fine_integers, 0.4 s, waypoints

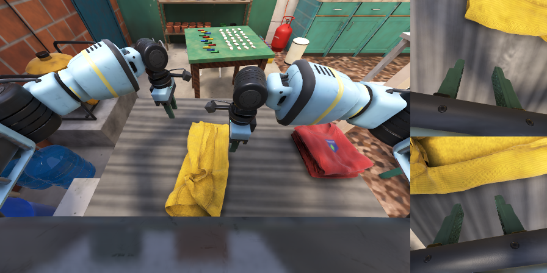R 451 -92 116, 0 2 -100, 100 -9 0, 48. L 596 129 122, -1 -10 -100, -100 7 0, 42. Base. Head 0 54. Camera 194 0 503, 59 0 -81, 0 -100 0
45147,-9194,11601,-23057,-21166,-217,4780,59591,12914,12164,20943,-22405,993,4197,0,0,0,14,9438

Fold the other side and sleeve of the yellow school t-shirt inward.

39487,-2798,10340,-19162,-24867,13,5080,59585,12904,12167,20943,-22405,998,4197,4,-26,-2,14,9412
